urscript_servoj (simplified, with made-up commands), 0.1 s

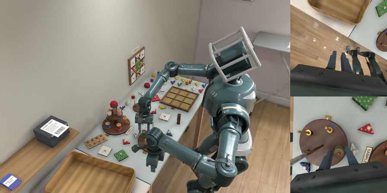R joints 87 10 -108 74 -82 61 -32, 499 25 62, -1 20 -98, 100 6 1, 41. L joints 114 81 -103 106 -84 99 19, 390 429 246, 0 0 -100, -9 -100 0, 15. Torso joints 408. Base. Camera 316 1167 1241, 12 -78 -61, -99 -14 -1
right: servoj([1.5153, 0.1762, -1.8811, 1.2941, -1.4293, 1.0685, -0.5549])
right: rq_move(161)
left: servoj([1.9892, 1.4194, -1.8062, 1.8438, -1.4633, 1.7251, 0.3364])
left: rq_move(219)
set_torso([0.408])
set_base([0.000, 0.000, 0.0000])

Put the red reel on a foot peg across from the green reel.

right: servoj([1.5477, 0.2150, -1.8658, 1.3325, -1.4168, 1.0862, -0.5331])
left: servoj([1.9894, 1.4190, -1.8061, 1.8444, -1.4633, 1.7254, 0.3373])
